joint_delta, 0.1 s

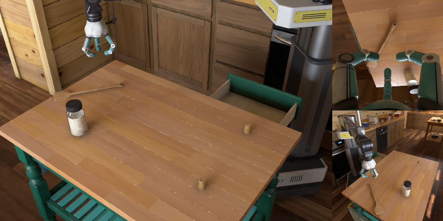R joints -14 215 215 0 -90 -84, 894 210 1077, 0 0 -100, -15 99 0, 41, tips 0 -29 133, 25 14 133, -25 14 133. Torso joints 843. Camera 799 1568 1791, -10 -79 -60, -99 14 -2

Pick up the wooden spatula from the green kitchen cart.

R500500500500500500501t500500500i500500500m500500500 T472
